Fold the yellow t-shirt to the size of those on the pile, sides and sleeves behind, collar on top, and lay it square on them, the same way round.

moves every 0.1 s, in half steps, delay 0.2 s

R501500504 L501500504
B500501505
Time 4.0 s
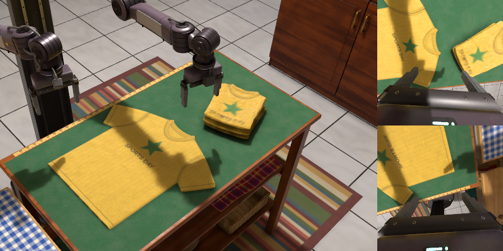C544 R411735512500600500414500449110e334694560 L521735527500600500586500551110e459688593

B500501520
B500501538
L501500504 B500501551
R501498502 B500500556
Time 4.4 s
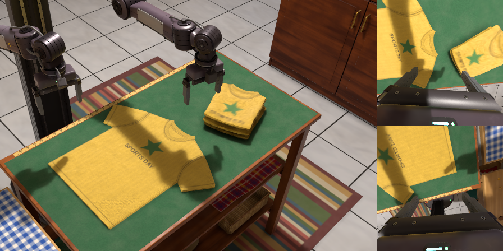C544 R415735513500600500416500446110e336694558 L524735533500600500584500554110e460688595

B500499552
B500499540
B500499522
hold
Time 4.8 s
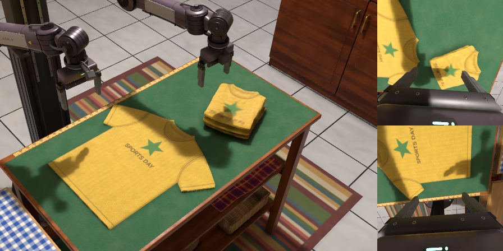C544 R429735521500600500426500433110e344694552 L534735558500600500574500567110e460688607

hold
hold
hold
hold
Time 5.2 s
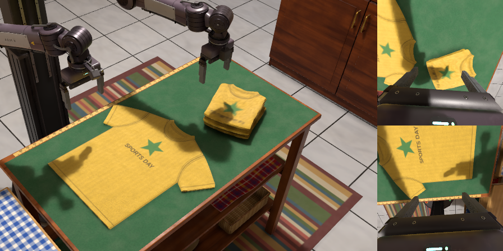C544 R430735521500600500427500431110e345694551 L534735560500600500573500569110e459688610

R501498491497494497500 L494498496500506500500
R503498478494486496495 L492496488500514500495
R505498471494482494500 L490496482500518500500
R506498468493482492491 L489496480500518500491
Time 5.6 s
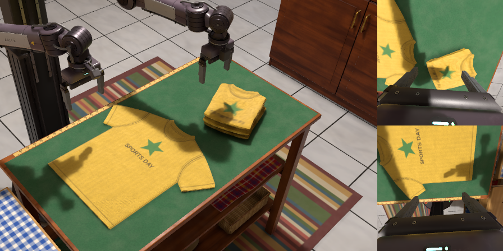C544 R431735520501600499430500429110e345694550 L534735560500600500575500566110e459688610

R508496466491480492500 L489496480500520500500
R507496464489478493496 L489496480500522500496
R508496461489476493500 L489496478499524498500
R510496459489474493495 L490496476499524498495
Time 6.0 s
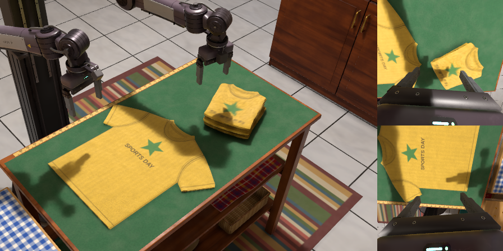C544 R433735513507600493441499419097e345694549 L532735555500600500584500554097e459687609

R511496456487474494500 L489496474500526500500
R512496454488474496496 L487494475500528500496
R511496452489472497500 L485494473500528500500
R512494454489472497495 L487496473500530500495
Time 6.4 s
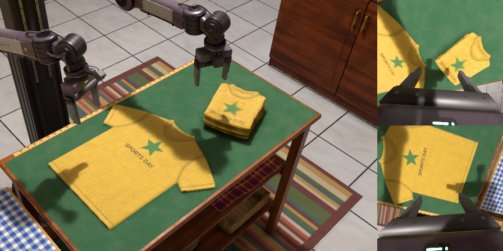C544 R435734503513598486458493409088e345694547 L530734550500600500593500536088e459687606

R510494454489472497500 L487496473498530501500
R510496453489470499495 L487496473498530501495
R511496452491470503500 L487494473500530500500
R511496452491470505494 L486494471500530500494
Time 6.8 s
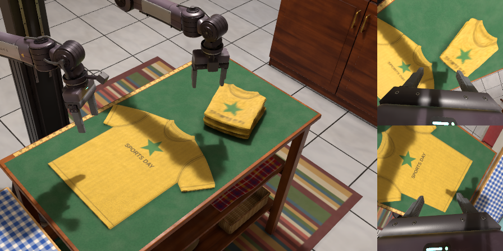C544 R438733492518597482479486403078e348694544 L527734543500600500599500514078e459686604

R511494450493470504500 L488496470500532500500
R509494451496470506495 L488496470500532500495
R510496453496470508500 L487496473500530500500
R508496455497470509496 L487494473499530498496
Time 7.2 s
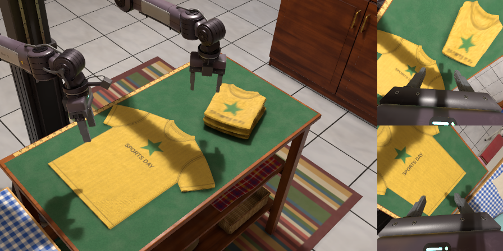C544 R440733481519596481503480402067e355694540 L525733537500600500599500490067e460685601

R506496456499470511500 L487494473498530501500
R507496458501472510495 L487496473498530501495
R509496457504474511500 L487496473500528500500
R508496460504474511496 L487496475500528500496
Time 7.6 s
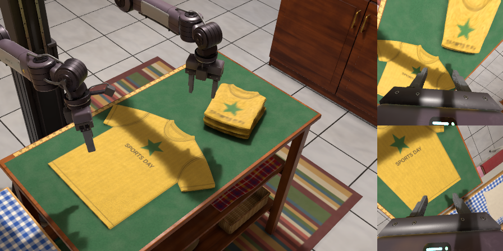C544 R442732470516597484527480406058e364692535 L522732530500600500594500467058e460683597

R506496462504472511500 L488496477500526500500
R505496465506474511496 L489496478500524500496
R506494466506476511500 L489496480500524500500
R504494469505478509500 L489496480500524500500
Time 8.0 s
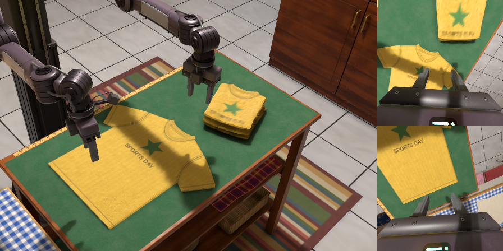C544 R444732461509599490548487413050e373687526 L520732524500600500585500448050e461681594

R503496472507480508500 L490494482498522501500
R504496473507482508495 L491496484498518501495
R503496476504482507500 L491496486499516498500
R502496480504486505500 L494496487499514498500
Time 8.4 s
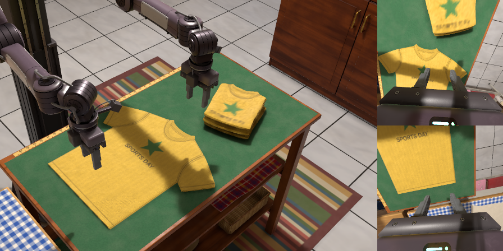C544 R446732454503600497562496422045e380681518 L518731520499600500575500434045e462679591

R499496492503492503500 L496498495500508500500
R498496501
hold
hold
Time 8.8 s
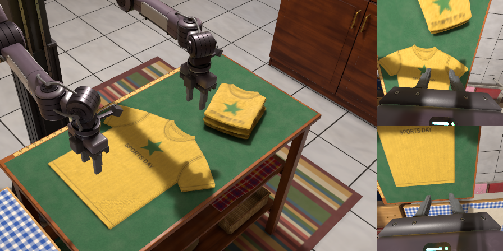C544 R446731450500600500569500428045e383675511 L517731517500600500569500428045e462678590

hold
L497498503
R497498503 L497496503
R497496505
R497496505 L497498505
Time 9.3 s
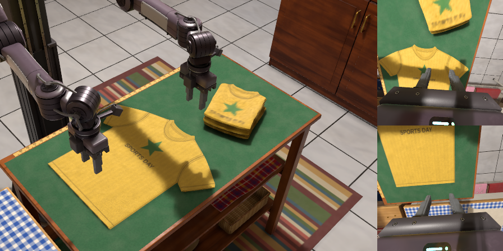C544 R446731450500600500569500428045e383675511 L517731517500600500569500428045e462678590

hold
hold
hold
R499504503e502500493 L498504501e506500494
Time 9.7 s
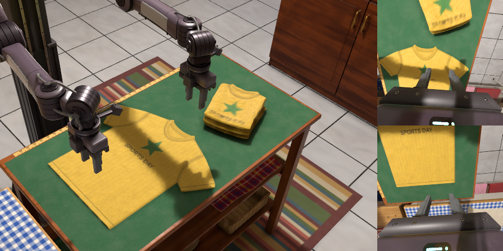C544 R446731450500600500569500428045e383676512 L517731518500600500569500428045e462678590

R499516503e502512493 L498516501e504512494
R497530503e502524493 L499528503e504526494
R497538503e501532491 L499540503e507532496
R499546503e501534491 L499548503e507534496
R499546503e501534491 L499546503e507534496
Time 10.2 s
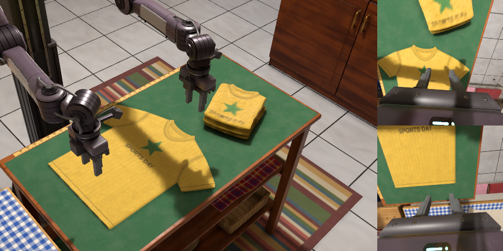C544 R446735451500600500569500428045e383679511 L517735518500600500569500428045e462682590

R499540503e502534493 L497540503e507534496
R499536503e504534492 L499536503e506534494
R499536504e504534492 L499536503e504534494
R497538503e502534493 L498538501e504534494
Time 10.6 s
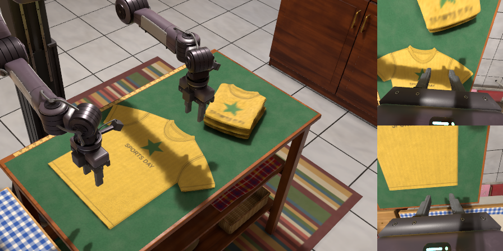C544 R446746450500600500569500428045e383688511 L517746518500600500569500428045e462691590

R499538503e502534493 L497540503e507534496
R499538503e502534493 L497538503e507534496
R499536503e504534492 L499536503e504534494
R499538503e502534493 L499538503e504534494
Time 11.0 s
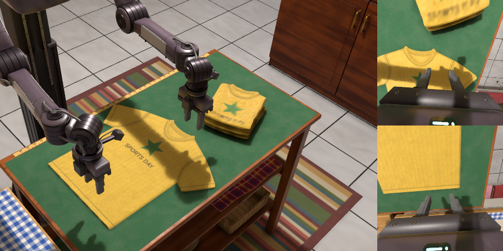C544 R446755450500600500569500428045e383697511 L516755518500600500569500428045e462700590

R499538503e502534493 L499538503e504534494
R497536503e502534493 L499536503e506534494
R497536503e502534493 L498536501e506534494
R499530503e504534494 L499532503e504534494
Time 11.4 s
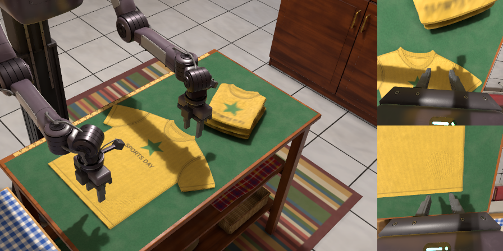C544 R446764450500600500569500428045e383706511 L517764518500600500569500428045e462709590

R499520503e505530496 L499522503e504530494
R499508503e505514496 L499510503e504514494
hold
hold
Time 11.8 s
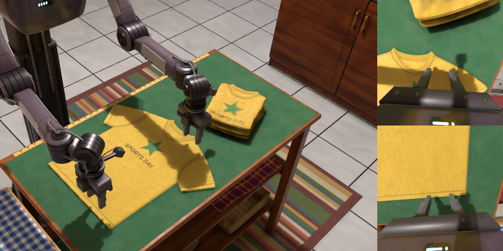C544 R446771450500600500569500428045e383715511 L517771518500600500569500428045e462718590

L497500503
hold
hold
R498504501 L501504502
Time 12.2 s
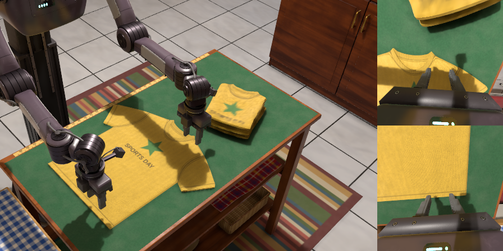C544 R446771451500600500569500428045e383716512 L517771518500600500569500428045e462718590

R500512500 L501512502
R501518502 L501518502
R501522502 L503522501
R500522500 L503522501
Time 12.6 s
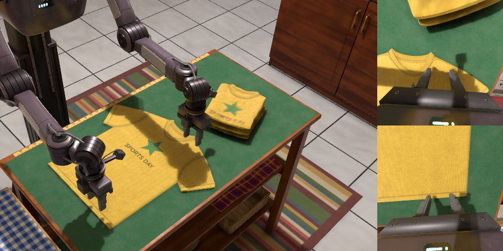C544 R446773450500600500569500428045e383715511 L517773518500600500569500428045e462718590

R498516501 L501518502
R496508501
R499502503 L499502503
hold
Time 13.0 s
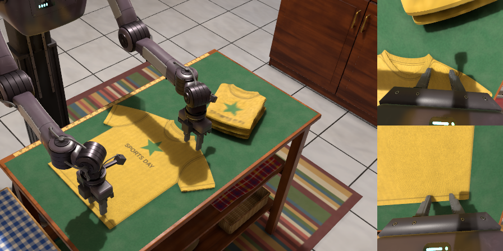C544 R446778450500600500569500428045e382715510 L518778517500600500569500428045e463718590

R499498503
hold
R499500503 L498500501
R499502503 L498502501
R497504503 L499504503
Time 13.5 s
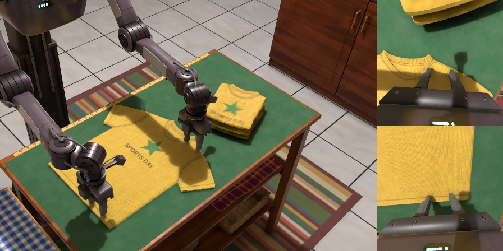C544 R446778450500600500569500428045e382715509 L518778517500600500569500428045e463718590

R497504503 L499504503
R499504503 L499504503
R499504503 L499504503
R499504503
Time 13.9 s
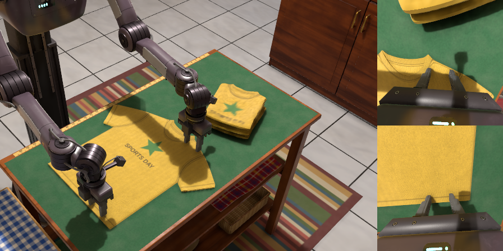C544 R446779450500600500569500428045e382715509 L518779517500600500569500428045e463718590

L499500503
L498502501
R499502503 L498504501
hold
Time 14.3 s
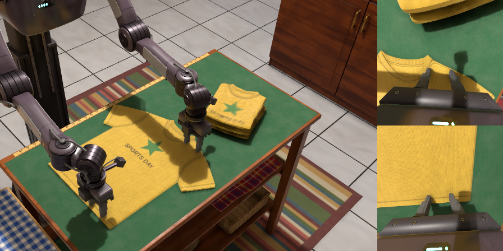C544 R446780450500600500569500428045e382715509 L518780517500600500569500428045e463717590

R499502503500500500495 L499502503500502500495
R499504503 L499504503
L499506503
hold
R499504503500500500495 L499506503500500500495
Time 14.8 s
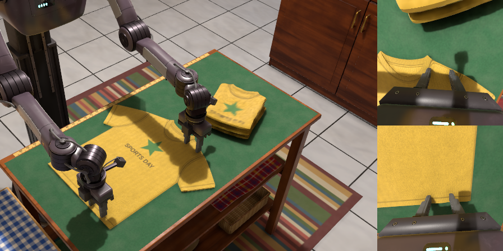C544 R446780450500600500569500428045e382714509 L518780517500600500569500427042e464717590

hold
R499504503500500500497 L499506503500500500497
hold
R499504503500500500497 L499504503500500500497
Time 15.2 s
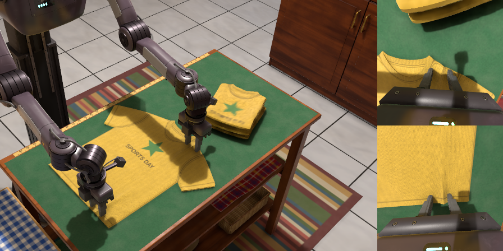C544 R446780450500600500569500428036e382714509 L518780517500600500569500427036e464717590

hold
L499506503500500500497
hold
R497504503500500500495 L497506503500500500497
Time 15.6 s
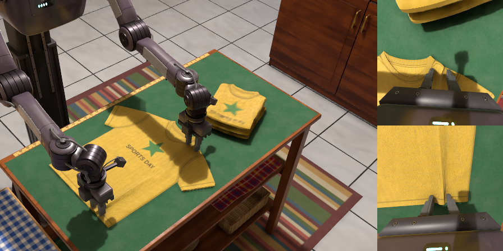C544 R446780450500600500569500428031e382714509 L518780517500600500569500427031e464717589

hold
R497504503500502500497
hold
R499504503502500499497 L497506503500500500494
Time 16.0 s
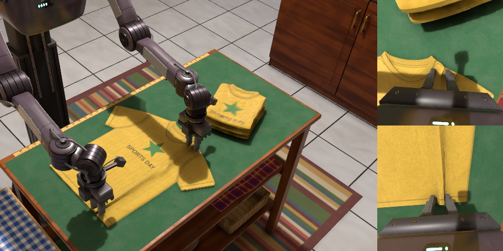C544 R446780450500600499569500428026e382714509 L518780517500600500569500427025e464717589

hold
R499506503500500500495 L499506503500500500495
hold
R497504503500500500497
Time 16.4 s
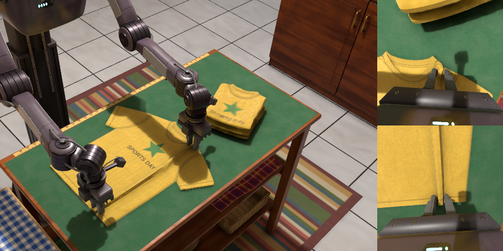C544 R446780450500600500569500427021e382714509 L518780517500600500569500427020e464717590

hold
R497504503500500500497 L499508503500500500495
R497506503
R497506503501500502497 L497506503500500500497
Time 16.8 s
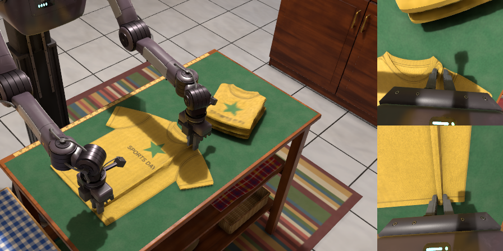C544 R446780450500600500569499427014e382714509 L518780517500600500569500427015e464717589

hold
R497504503502500499497 L497508503500500500497
hold
L497506503
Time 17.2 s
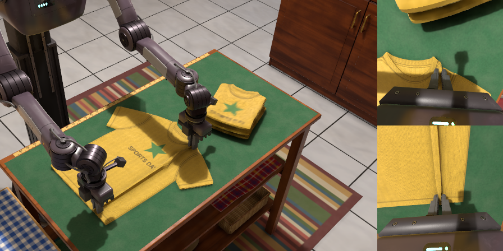C544 R447780450500600500569500428007e382714509 L518780517500600500569500427007e464717589

hold
R497506503
R497506503501500502490 L497506503500500500490
hold
R497504503500500500500
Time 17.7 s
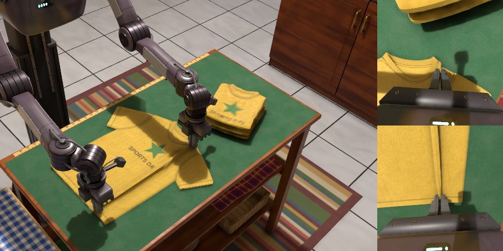C544 R447780450501600500569500428003e382714509 L518780517500600500568500427003e464717590

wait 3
R497506503
hold
hold
R497494503 L499494503500498500500
R497482503 L499482503
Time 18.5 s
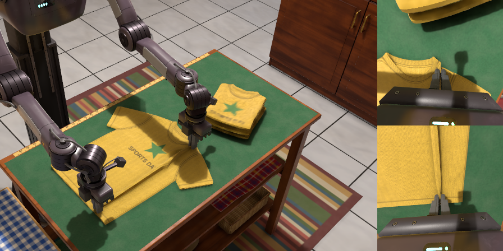C544 R447780450500600500569500428003e382714509 L518780517500600500568500427003e464717590

R497470503 L498470501
R497460503497500499500 L497462503497500499500
R499456503 L499456503497500497500
R500454500497500499500 L501454502
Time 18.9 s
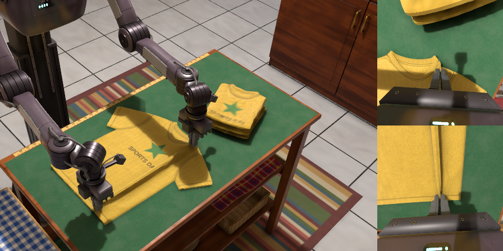C544 R446776450500600500569500428003e382715510 L518776517500600500569500428003e463718590

R501450497497500497500 L502452499497500497500
R502448499496500495500 L504448499497500497500
R502444499494500496500 L504446499496500495500
R503442497494500496500 L503440497494500496500
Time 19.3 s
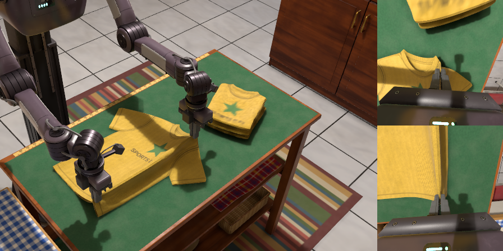C544 R447765449502600498569497428003e384716512 L518765517503600497569496428003e462718590

R504440494494500494500 L503440497494500494500
R504438494493500492500 L507438496493500492500
R506436494491500492500 L506438494493500492500
R508434493491500492500 L508434493491500492500
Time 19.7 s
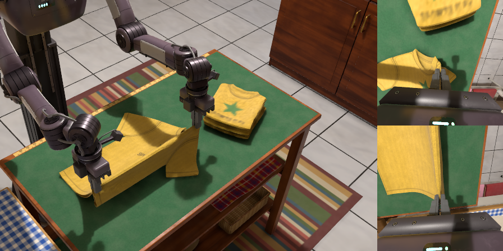C544 R448753448507600493568490428003e386715514 L519752516507599493569490428003e461718589

R508434493491500490500 L508434493491500490500
R508434491491500490500 L510434492491500490500
R508434491491500490500 L510434492491500490500
R510434491491500490500 L510434491491500490500
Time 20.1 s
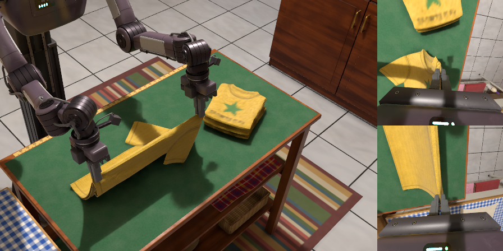C544 R450738446513598486567481429003e390714516 L521738514513598486568481429003e461717588

R510434491491500490500 L510434491491500490500
R510434491491500492500 L510436491491500490500
R510438492491500492500 L510438491491500492500
R511438490491500490500 L511438490491500492500
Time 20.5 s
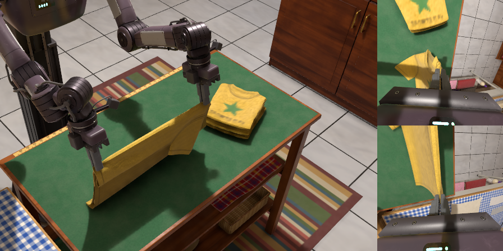C544 R452724443520596479566472430003e393711515 L524724511520596479566471431003e463714585

R511440490491500490500 L511440490491500490500
R510442491491500492500 L510444491492500490500
R510446491491500492500 L510446491493500492500
R510450491493500492500 L510448491491500492500
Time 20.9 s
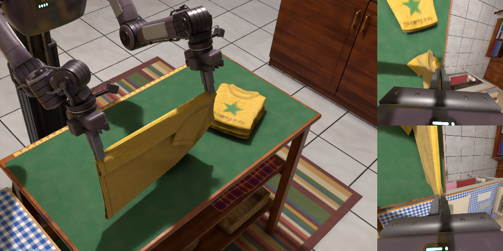C544 R455711441526593473564463433003e396707514 L527711508526593473564463433003e465711582

R510452491493500492500 L510452491492500494500
R510454491494500494500 L510456491494500494500
R508458491494500494500 L510460492494500494500
R506464494494500494500 L508464493494500494500
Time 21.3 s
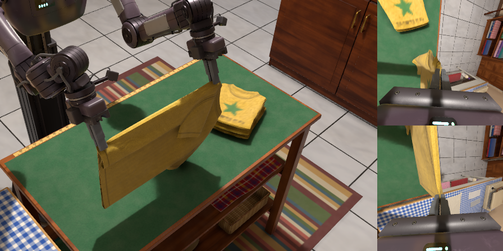C544 R457700438531590468562456435003e399703511 L529700506530590468562456435003e468706580

R504470494494500496500 L504468494496500495500
R505474496495500497500 L503474497496500495500
R502484499497500497500 L502484499
R498494501
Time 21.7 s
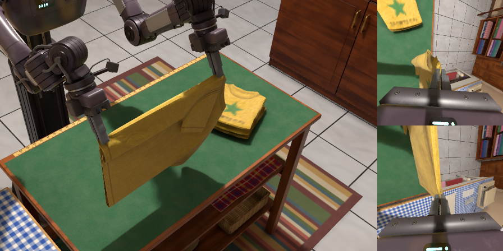C544 R459693436533587465560451437003e400700509 L531692504534587465560451437003e470703578

hold
hold
hold
hold
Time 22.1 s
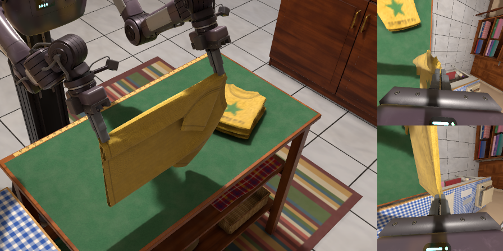C544 R459692436534587464560450437003e400699508 L531691504534587464560450437003e470702578

L499498503
R499498503
hold
hold
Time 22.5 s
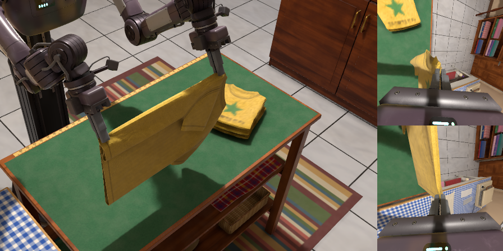C544 R459692436534587464560450437003e400699508 L531691504534587464560450437003e470702578

hold
hold
hold
hold
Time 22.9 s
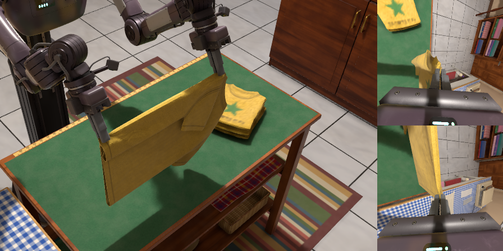C544 R459692436534587464560450437003e400699508 L531691504534587464560450437003e470702578

hold
hold
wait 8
R508500493 L508502493497498499500
R518504484497500499500 L518504484497498497500
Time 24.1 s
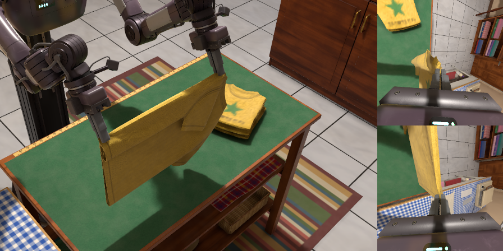C544 R459692436534587464560450437003e400699508 L531691504534587464560450437003e470702578

R518506479497500497500 L522506482497500497500
R517508482496500495500 L518508484497500497500
R511508490 L510510491497500497500
R504512499497500499500 L503512497
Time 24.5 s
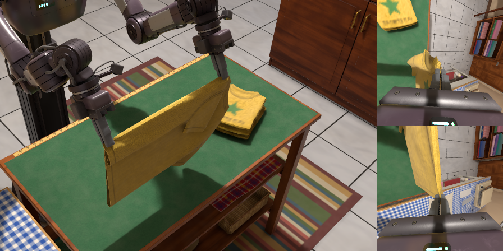C544 R463693432535586463559449437003e398697505 L535693500535586463560449438003e472701578

R494514506 L496516506
R487516513 L487518513
R481518519 L482518521
R477516525 L478516524
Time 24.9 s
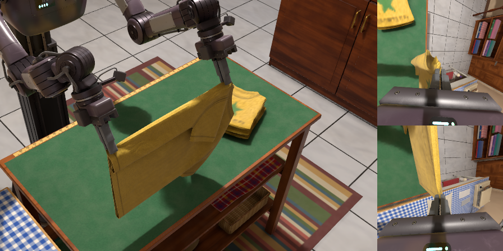C544 R464696431536585462559448438003e396699504 L536696499536585462559447439003e472702579

R477514525 L477514525
R478512524 L476512523
R478510522 L478510522
R476510523 L478510522
